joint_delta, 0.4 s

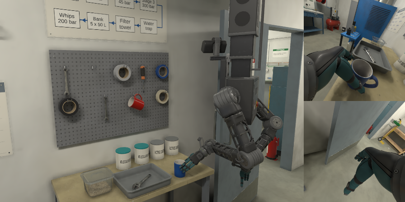R joints -47 12 -44 94 129 84 -26, -24 -152 752, 4 4 -100, 4 -100 -4, 96, tips 15 -12 123, 21 106 124, 4 106 125, -13 107 122. L joints -30 6 -40 112 -74 -88 158, 308 162 946, 76 9 -64, 12 -99 0, 96, tips 15 12 123, 21 -102 125, 4 -106 125, -12 -107 122. Torso joints 537. Base. Camera -216 1474 1601, 50 -85 -16, -87 -50 -1

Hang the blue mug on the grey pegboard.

R500500500500500500500500 L542489522433525527520500t500500500i500497499m499500500r500500500 B500500500
